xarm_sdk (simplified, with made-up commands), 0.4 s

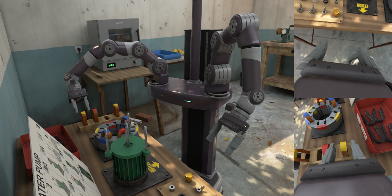R 524 -335 108, 27 73 -63, 94 -35 0, 49. L 379 332 77, 59 -29 -75, -46 -89 -2, 94. Base. Camera 1075 573 532, -72 -61 -35, -63 77 -5
right.set_servo_cartesian([524.3, -335.4, 107.9, 179.7, -51.0, 70.0])
right.set_gripper_position(446)
left.set_servo_cartesian([378.8, 331.9, 76.8, -178.7, -41.3, -28.2])
left.set_gripper_position(850)
base.move(0.0, 0.0, 0.0)

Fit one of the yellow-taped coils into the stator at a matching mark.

right.set_servo_cartesian([524.2, -335.5, 94.4, 179.3, -50.9, 70.2])
